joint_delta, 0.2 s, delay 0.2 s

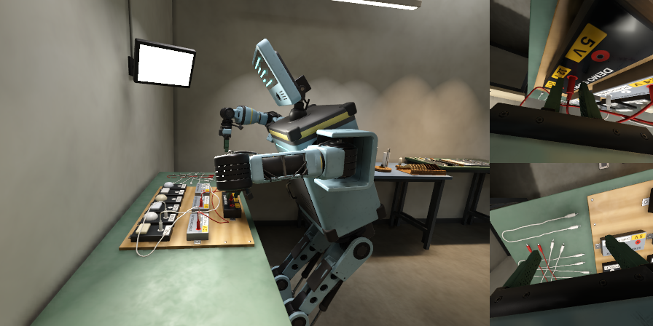R joints 52 105 -16 113 106 -95 18, 354 -507 219, 0 0 -100, 0 100 0, 110. L joints 112 15 -105 124 -132 48 -131, 346 -115 63, 16 -63 -76, 97 25 0, 27. Torso joints 413. Base. Camera 454 924 443, -15 -97 -21, -99 14 5

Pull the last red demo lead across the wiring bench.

R500500500500500500500500 L531520517529537507497500 B500500500
